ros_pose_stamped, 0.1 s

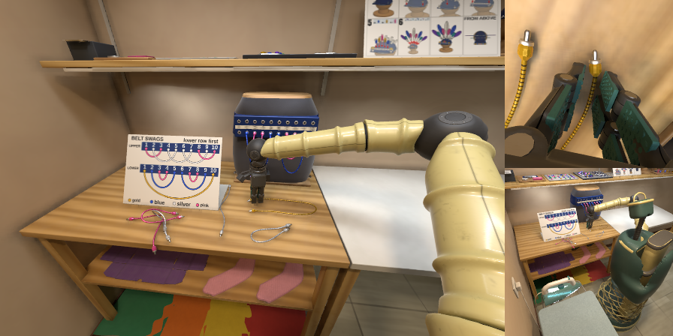R 739 -129 823, 10 0 -99, 99 -4 10, 21. Head -9 28. Camera 140 -15 1291, 87 -14 -47, -16 -99 0
pose: {position: {x: 0.7387, y: -0.1288, z: 0.8225}, orientation: {x: 0.720, y: 0.692, z: 0.035, w: 0.037}}
gripper: {position: 0.0207}
head: {pan: -0.157, tilt: 0.489}

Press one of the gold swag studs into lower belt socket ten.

pose: {position: {x: 0.7385, y: -0.1278, z: 0.8205}, orientation: {x: 0.720, y: 0.692, z: 0.036, w: 0.038}}
